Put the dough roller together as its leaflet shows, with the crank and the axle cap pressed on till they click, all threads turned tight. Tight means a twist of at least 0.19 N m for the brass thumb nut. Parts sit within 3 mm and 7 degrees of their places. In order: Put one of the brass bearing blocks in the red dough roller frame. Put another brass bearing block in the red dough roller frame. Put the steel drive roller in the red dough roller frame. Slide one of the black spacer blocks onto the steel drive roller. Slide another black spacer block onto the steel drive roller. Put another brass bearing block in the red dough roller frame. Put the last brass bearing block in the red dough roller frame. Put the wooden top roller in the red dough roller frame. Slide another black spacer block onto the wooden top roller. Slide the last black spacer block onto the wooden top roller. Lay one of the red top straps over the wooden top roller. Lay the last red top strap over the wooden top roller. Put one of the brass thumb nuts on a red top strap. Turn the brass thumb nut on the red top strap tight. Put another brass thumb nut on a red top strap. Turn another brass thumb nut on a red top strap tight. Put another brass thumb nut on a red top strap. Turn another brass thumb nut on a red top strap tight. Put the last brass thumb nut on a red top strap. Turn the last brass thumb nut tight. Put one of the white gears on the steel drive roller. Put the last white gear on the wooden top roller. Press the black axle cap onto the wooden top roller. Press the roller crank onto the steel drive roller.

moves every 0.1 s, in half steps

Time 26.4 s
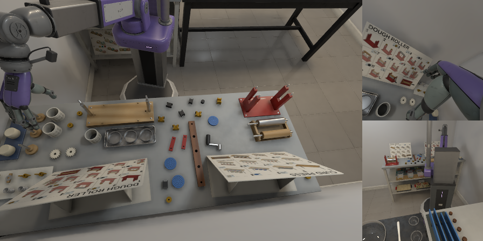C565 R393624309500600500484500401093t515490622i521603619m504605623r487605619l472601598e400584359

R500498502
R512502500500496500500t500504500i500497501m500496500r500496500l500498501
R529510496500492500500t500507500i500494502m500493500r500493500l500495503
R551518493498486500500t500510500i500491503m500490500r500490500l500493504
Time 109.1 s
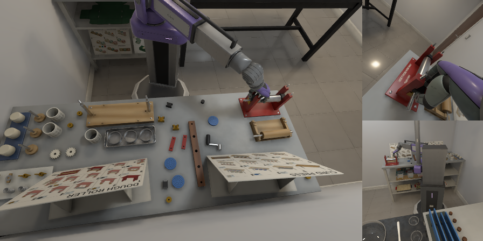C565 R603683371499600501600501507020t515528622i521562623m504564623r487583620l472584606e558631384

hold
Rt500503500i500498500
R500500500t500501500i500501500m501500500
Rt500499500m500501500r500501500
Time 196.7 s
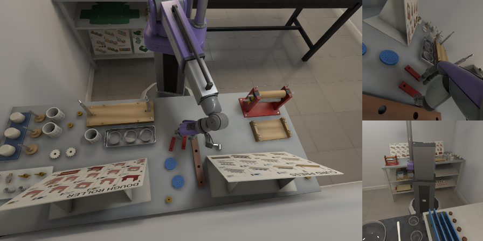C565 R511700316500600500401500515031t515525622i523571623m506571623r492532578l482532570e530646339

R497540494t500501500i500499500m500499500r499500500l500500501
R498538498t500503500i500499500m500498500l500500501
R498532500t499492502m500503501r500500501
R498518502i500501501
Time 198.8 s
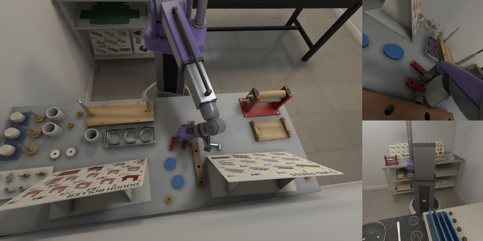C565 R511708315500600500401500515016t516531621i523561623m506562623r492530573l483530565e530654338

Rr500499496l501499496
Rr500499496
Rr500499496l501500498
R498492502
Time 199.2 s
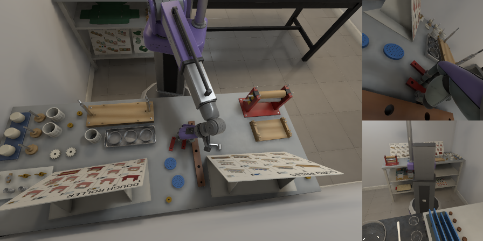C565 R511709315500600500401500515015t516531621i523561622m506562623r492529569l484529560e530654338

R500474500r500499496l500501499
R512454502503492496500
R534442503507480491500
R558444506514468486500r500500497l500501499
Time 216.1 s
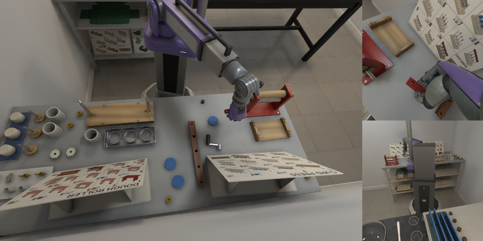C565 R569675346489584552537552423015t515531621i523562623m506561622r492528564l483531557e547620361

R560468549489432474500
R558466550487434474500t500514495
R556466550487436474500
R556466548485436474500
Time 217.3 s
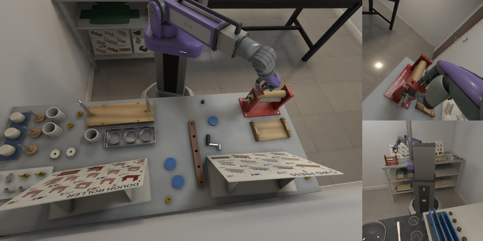C565 R601661370498600502599502511015t514531621i523561623m506561622r492528564l483531557e558613381

R505508507
R499502504
hold
hold
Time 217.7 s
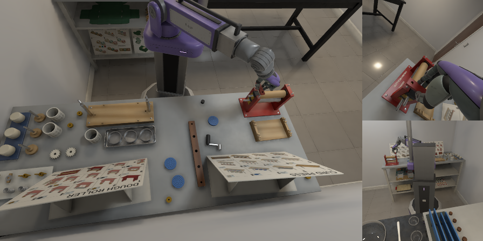C565 R602662371500600500599500515015t514531622i523561623m506561622r492528564l483531557e558615382

hold
R498506498503504496500
R499512496503508492500
R499512496
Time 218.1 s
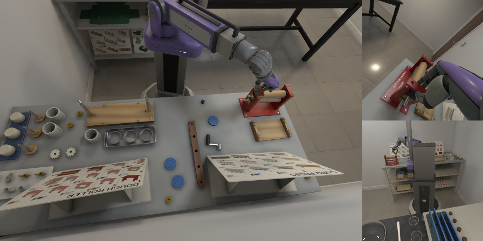C565 R602664371503600501599497511015t514531622i523561623m506561622r492528564l483531557e557617382

R498508498
R498508500
R498506502
R498506502
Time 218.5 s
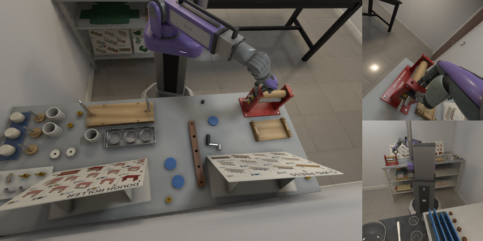C565 R602666371503600501599496511015t514531622i523561623m506561622r492528564l483531557e556619382

R498506502
hold
Rt503515495
hold
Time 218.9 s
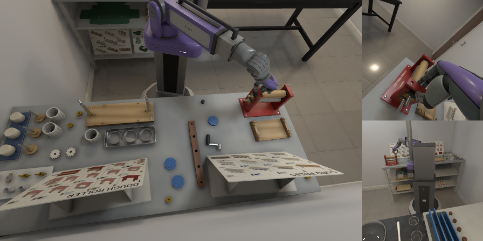C565 R602667371503600501599497511015t514531622i523561623m506561622r492528564l483531557e556620382

hold
R498502500
R498508500
R498512500
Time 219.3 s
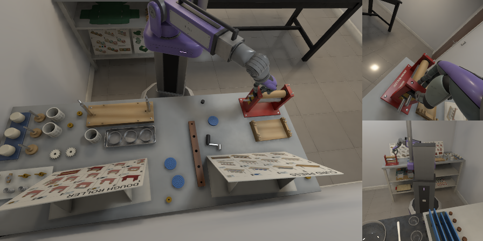C565 R602668371503600501599496511015t515531622i523561623m506561622r492528564l483531557e556620382

R498514502
R498512502
R498508502
R498504500
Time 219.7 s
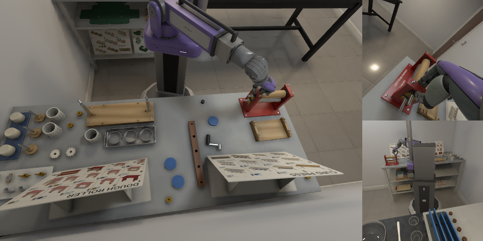C565 R602670371503600501599496511015t515531622i523561623m506561622r492528564l483531557e556622382

hold
hold
Rt502511497i499495499m500495499r500500499l501500500
R500500500t501504499i500498500m500498500l501500500
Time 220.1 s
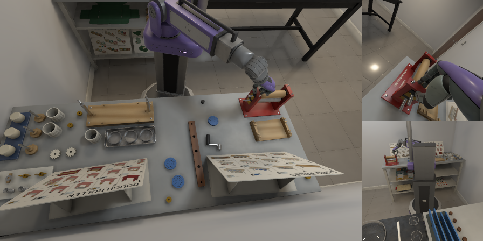C565 R602671371503600501599497511016t515531622i523561623m506561623r492528564l483531556e556623382

Rt500499500i500501500m500500499r499500500l500500501
R498500502m500501499r499500500l500500501
Ri500501500r500500499
R496496499t500499500i500501500m500501500r500500499
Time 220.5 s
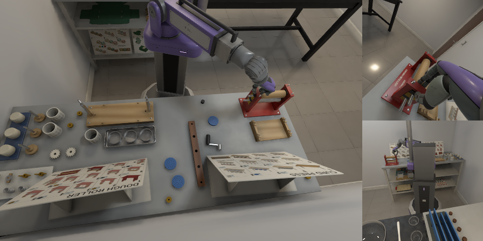C565 R602671371503600501599497511019t515529622i523563623m506562622r492528565l483531557e556623382

Rt500497500i500503500m500503500
R498494500t500493500i500508500m500507501r500500503l500500504
R498486502t500495500i500508500m500507501l500500505
R498476502t500498500i500505500r499502507l500500506
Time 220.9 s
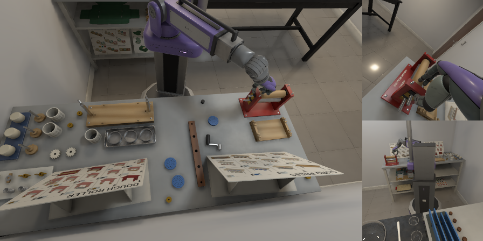C565 R602669371503600501599497511032t514523622i523570624m506569623r492528568l483531560e556622382

R498466502r499501506l500501508
R500464500m500501500l500501505
R498476500r500501503l500502504
R498490500i501500500r500501503l500501502
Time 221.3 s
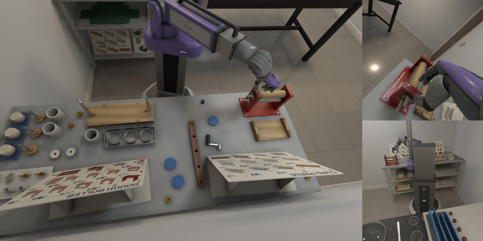C565 R602663371503600501599497511033t514524622i523571623m506571623r491530575l482532567e556617382

Rr500501503l500501502
Rr500501502l500500502
R498498502l500500503
R499500492500506500500t501498500i500502500m500502500
R501502476500512500500
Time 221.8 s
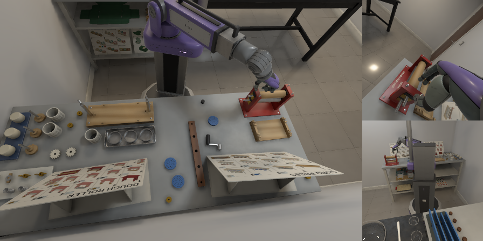C565 R602663370503600501599497510033t515523622i524571623m506571623r491531578l482532570e556617382

R502504456500520502500t500499500
R502506440497528504500
R500510423497536504500
R497514407499544504500
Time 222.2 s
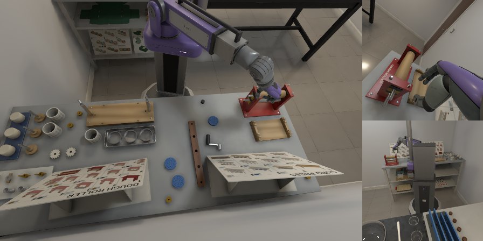C565 R603665356501600500599499487036t515522622i524573623m506573623r491531578l482532570e558617376

R488516393501550504500
R481520384501556506500
R473524385503558508500
R464528392507556511500
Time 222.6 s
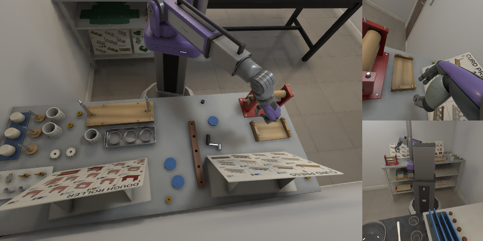C565 R599670332497600505586505450036t515522622i524573623m506573623r491531578l482532570e559620363

R460528406508552513500
R458526424508546513500
R461522442509536511500
R467518459507528509500
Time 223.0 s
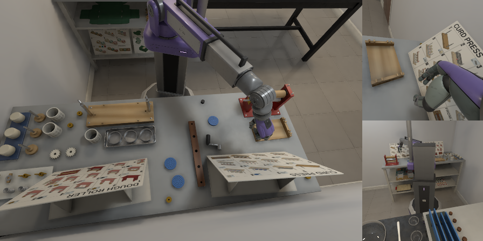C565 R590676318491599514567516428036t515522622i524573623m506573623r491531578l482532570e559623350

R477512475505520509500
hold
hold
R498498502
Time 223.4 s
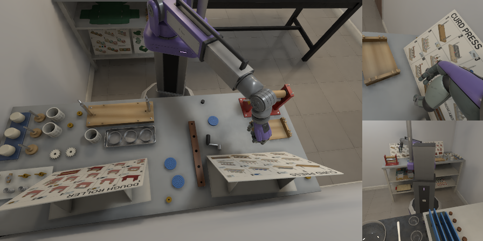C565 R588677315489598516562519424036t515522622i524573623m506573623r491531578l482532570e559623347

hold
hold
B499503500
B497510500
B495518500
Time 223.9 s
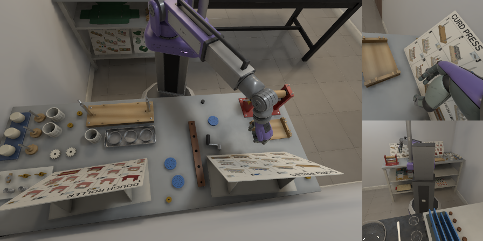C565 R591677316489598516562519424036t515522622i524573623m506573623r491531578l482532570e561623347

B493525500
B491531500
B489537500
B488543500
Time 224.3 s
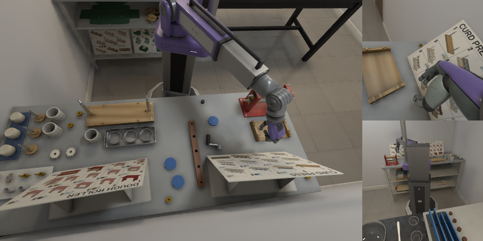C565 R605677317489598516562519424036t515522622i524573623m506573623r491531578l482532570e575623349

B487548500
B485552501
B484555501
B484558500
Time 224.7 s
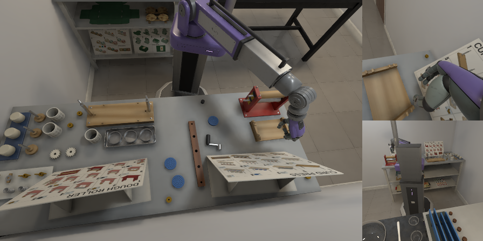C565 R629677320489598516562519424036t515522622i524573623m506573623r491531578l482532570e597623352

B483559500
B483560500
B483559500
B484557501
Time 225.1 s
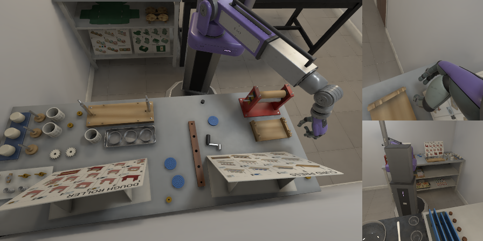C565 R655677324489598516562519424036t515522622i524573623m506573623r491531578l482532570e623623355

B484555501
B485551500
B486548500
B488543500
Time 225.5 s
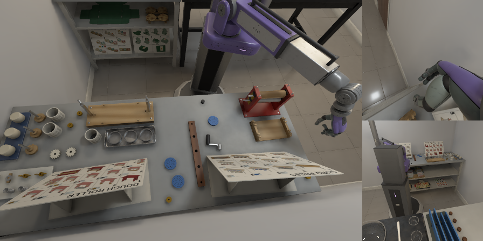C565 R678677327489598516562519424036t515522622i524573623m506573623r491531578l482532570e646623358

B490537500
B492531500
B493524500
B495517500
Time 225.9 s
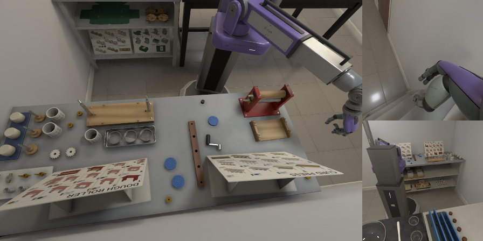C565 R690677328489598516562519424036t515522622i524573623m506573623r491531578l482532570e660623360

B497509500
hold
hold
hold
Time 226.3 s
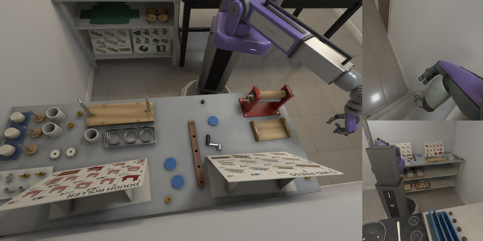C565 R691677328489598516562519424036t515522622i524573623m506573623r491531578l482532570e663623360

hold
R500498502
hold
hold
R492504485500508500500
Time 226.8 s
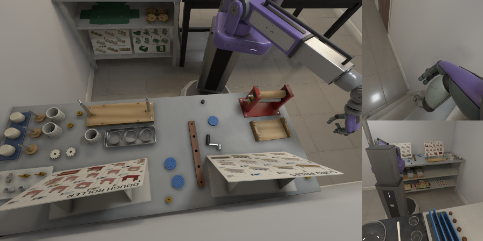C565 R692677328489598516562519424036t515522622i524573623m506573623r491531578l482532570e663623360

R485510466498518502500
R477514446496526501500
R471518431496534501500
R463522416494542501500
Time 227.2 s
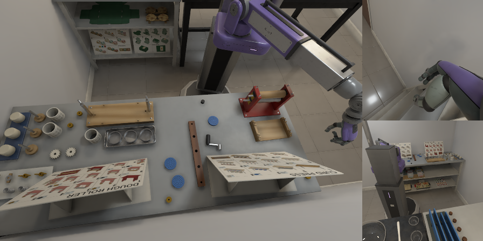C565 R687681316492598517544519412036t515522622i524573623m506573623r491531578l482532570e662626353

R455526401492548503500
R450528396488550500500
R449528398486548500500
R450524408486542500500
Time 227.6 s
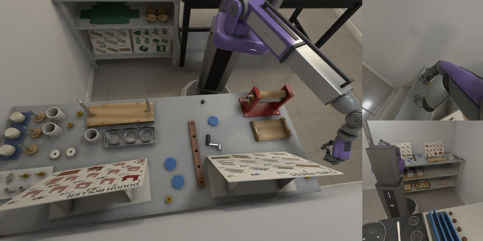C565 R677687294496599512511512401036t515522622i524573623m506573623r491531578l482532570e660632340

R456518421488536500500
R462514438488528498500
R472510456490522499500
R483504476
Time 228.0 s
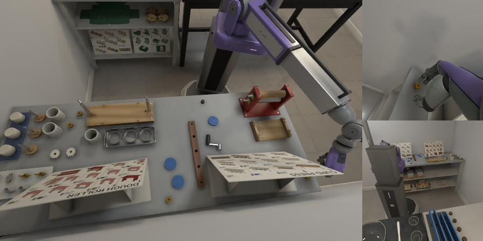C565 R670691282499600506492506400036t515522622i524573623m506573623r491531578l482532570e658637330

hold
R498498502498500500500
hold
hold
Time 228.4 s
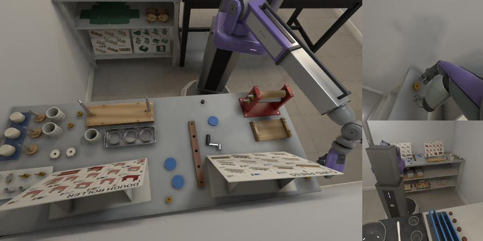C565 R670691282499600505492505400036t515522622i524573623m506573623r491531578l482532570e657638330

hold
hold
R500496502
hold
R499496504
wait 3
R489502490498506500500
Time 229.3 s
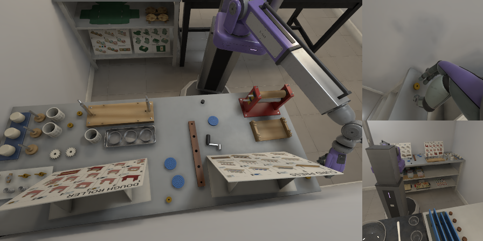C565 R670691282499600505492505400036t515522622i524573623m506573623r491531578l482532570e658638330

R479508477496510499500
R472516468494514499500
R470520468494514499500
R477520477494510499500
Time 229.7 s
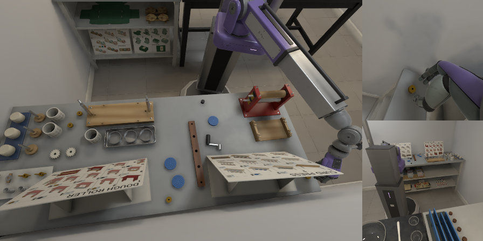C565 R665694276499600502483502401036t515522622i524573623m506573623r491531578l482532570e655641326

R484518486496506499500
R493512495498504500500
R496504499
hold
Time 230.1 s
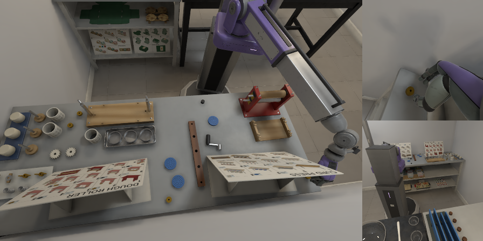C565 R663697274500600500480500402036t515522622i524573623m506573623r491531578l482532570e655644324

hold
R506512501t500502500i500498500m500498500
R512526502498500500500
R510538501t500502500
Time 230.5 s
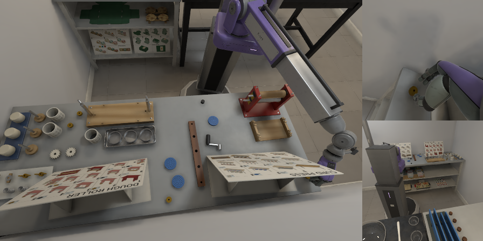C565 R664700273500600500480500402033t515523622i524572623m506571623r491531578l482532570e656647324

R504540501
R502534502
R500524502
R498510502
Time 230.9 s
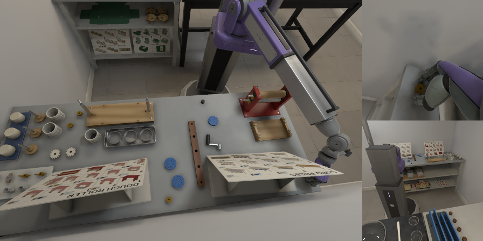C565 R665708273500600500480500402032t515524622i524571623m506571623r491531578l482532570e656654324

R498502502
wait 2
Rt500503500i500493500m500496500
Rt500505500i500492500m500494500
Ri500491499m500494500
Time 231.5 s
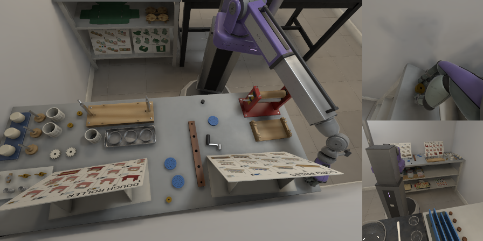C565 R665708273500600500480500402025t515527622i524566623m506567623r491531578l482532570e656654324

Rt500504500i500493499m500494500
Rt500499500i500499500m500494500
Rm500494500
Rt500505499i499497500m500498499
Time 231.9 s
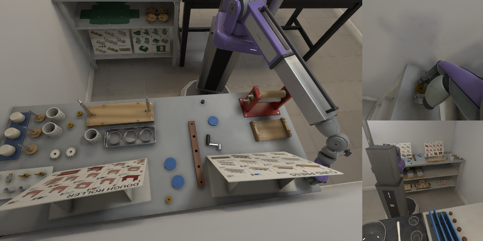C565 R665708273500600500480500402020t515527622i524562623m506562624r491531578l482532570e656654324

Rt501514496i499493498m500496497r500499497l501500498
Rt501515496r500499496l501499496
Rt501515495i499493498m500494497r500499496l502499496
Ri498492498r500499496l502499496
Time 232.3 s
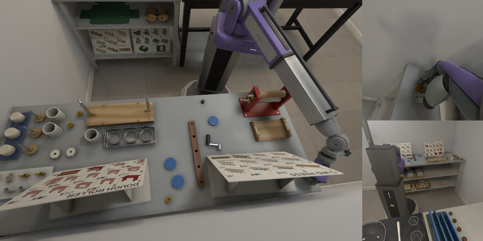C565 R665708273500600500480500402017t515529622i525561622m506562623r492530575l483531566e656654324

Rr500499496l501500496
Rt502513496m500493497r500499496l501499496
Rr500499496l501499496
Rr500499496l501500496
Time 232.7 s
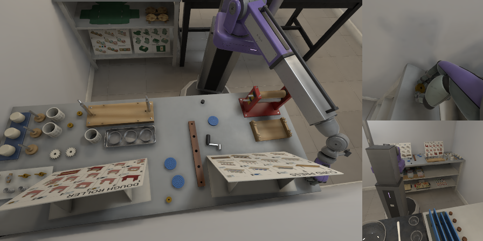C565 R665708273500600500480500402017t515529622i524561623m506561623r492529571l484530561e656654324

R500494502
R501478504500498500500r500499496l500500498
R509460509502494500500
R529452526506486501500r500500496l500500499
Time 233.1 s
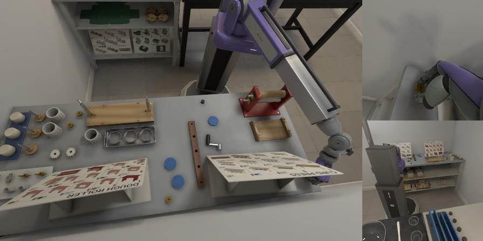C565 R666705274500600500482500402017t515529622i524561623m506561623r492528567l484530557e657651325

R551454543512476504500
R573460560517464506500
R587462574519454509500t501516495i498491498m500493497r500501498
R597464586519446507500t501518494i498490497m500492497
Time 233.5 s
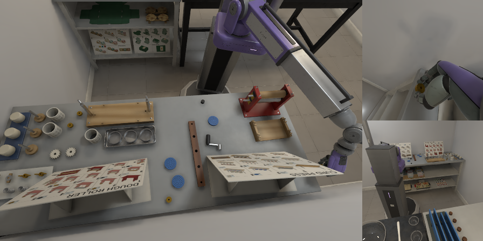C565 R680697285494599510505510401017t515530622i524561623m506561623r492528565l483531556e666641330

R598464592520442505500t502519493i498489497m499491496r500501498
R596462598518440504500
R593464600516440502500
R591462601516438500500i498489497
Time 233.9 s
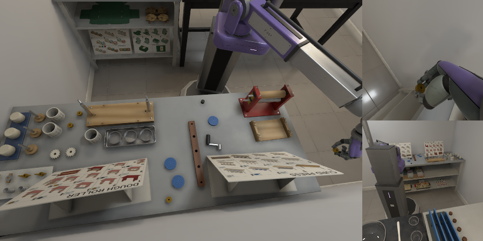C565 R700690305484597517544522413016t515530622i524561623m505561622r492529564l483531556e678633340

R589460605514436498500
R582458606513434496500
R580456608511434495500
R576456607509434493500
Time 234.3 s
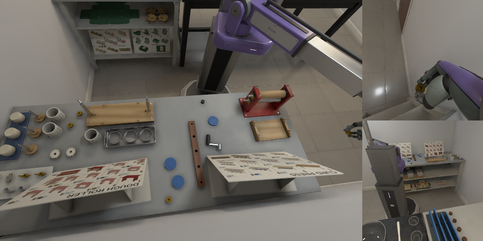C565 R718682326477596516578528444016t515530622i524561623m505561622r492529564l483531556e689626350

R572454607507434491500
R560458595507442491500
R551464586505448491500
R537470566503460490500
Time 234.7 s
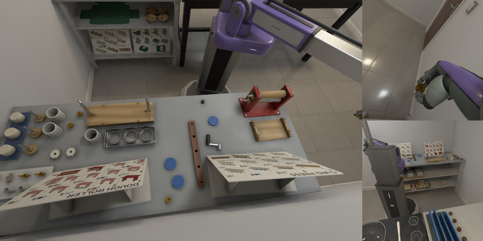C565 R732674345477597509596524483016t515530622i524561623m505561622r492529564l483531556e698619360

R527476552503470490500
R514486528503484494500
R505494511502494498500
hold
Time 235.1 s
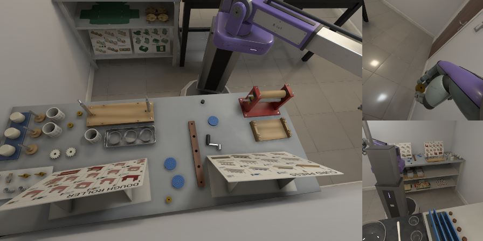C565 R736671352480598507598520497016t515530622i524561623m505561622r492529564l483531556e700617363

hold
hold
hold
hold
B501496500
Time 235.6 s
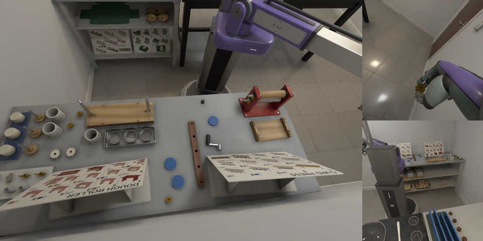C565 R736671352480598508598520497016t515530622i524561623m505561622r492529564l483531556e700618363

B504487500
B507477500
B509469500
B511461499
